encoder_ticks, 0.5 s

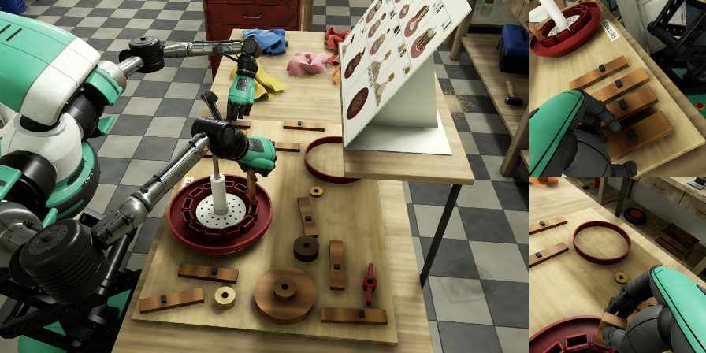R joints 126 36 -94 99 100 -56 49, 538 34 163, -19 33 -93, 90 43 -3, 7, tips 15 33 124, 24 54 126, 6 56 125, -10 43 56, -22 42 51. L joints 80 80 -60 85 124 -103 -77, 421 412 34, -23 0 -97, 1 100 0, 25, tips 15 -19 124, 15 -74 126, 6 -44 74, -10 -40 66, -22 -39 59. Torso joints 153. Base. Camera 652 -749 826, -8 75 -66, 99 10 -1
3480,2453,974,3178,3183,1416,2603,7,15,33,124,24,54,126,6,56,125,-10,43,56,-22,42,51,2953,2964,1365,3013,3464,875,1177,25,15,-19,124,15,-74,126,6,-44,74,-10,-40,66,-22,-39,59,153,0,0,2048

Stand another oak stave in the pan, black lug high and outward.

3479,2453,974,3178,3183,1416,2603,0,18,49,118,22,44,122,6,49,122,-10,44,56,-21,41,51,2966,2959,1379,3004,3458,847,1185,25,15,-19,124,15,-74,126,6,-44,74,-10,-40,66,-21,-39,60,153,0,0,2048
